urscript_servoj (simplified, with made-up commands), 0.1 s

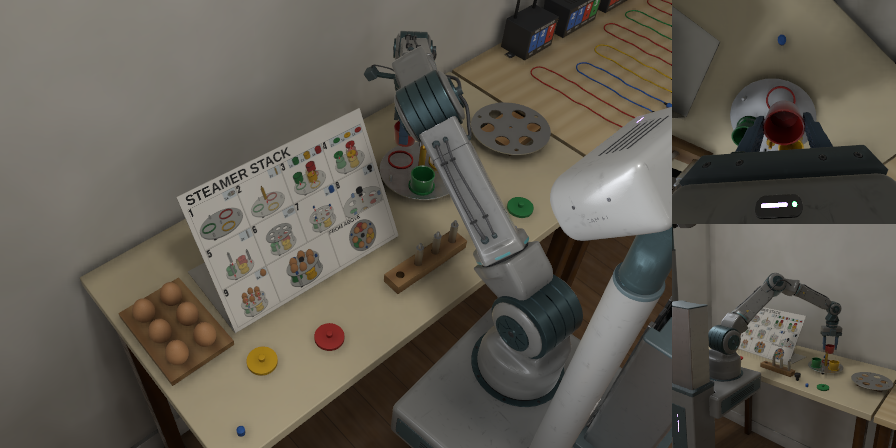R joints 7 50 -40 76 32 65 97, 592 -308 108, 0 -1 -100, 55 -84 1, 54. Torso joints 536. Base. Camera -161 700 1187, 46 -48 -75, -72 -70 0
servoj([0.1280, 0.8764, -0.6961, 1.3234, 0.5672, 1.1327, 1.6847])
rq_move(130)
set_torso([0.536])
set_base([0.000, 0.000, 0.0000])

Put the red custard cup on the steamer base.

servoj([0.1135, 0.9154, -0.6882, 1.3636, 0.6049, 1.0680, 1.6688])
rq_move(139)
set_base([0.000, 0.000, -0.0003])
